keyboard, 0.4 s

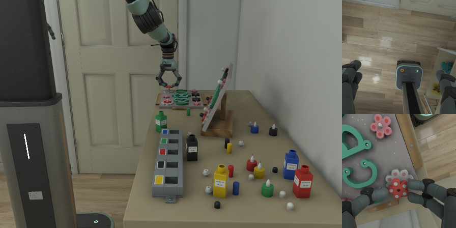R -12 378 1502, 2 100 0, -94 2 35, 28, tips 0 -25 130, 12 20 131, -12 21 131. L -702 133 1621, 0 100 0, 100 0 5, 126, tips 0 75 145, 12 -74 147, -12 -74 147. Base. Camera 420, 0 33 94, 100 0 0

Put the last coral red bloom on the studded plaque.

R> a1 f3 x15
